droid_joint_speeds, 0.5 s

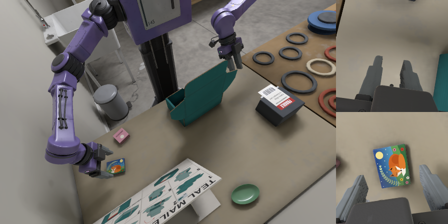R joints 69 55 113 50 -60 -103 -51, 586 -502 56, 5 18 -98, 96 -27 0, 82. L joints 95 52 75 127 -96 -95 115, 488 174 109, 48 11 -87, 12 -99 -6, 30. Torso joints 779. Base. Camera 890 -285 653, -55 13 -83, 44 88 -15

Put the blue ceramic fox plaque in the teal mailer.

[-0.08, -0.09, -0.06, -0.09, -0.06, 0.20, -0.09, 0.26, 0.00, 0.00, 0.00, 0.00, 0.00, 0.00, 0.00, 0.68, 0.000, 0.000, 0.000, 0.000]
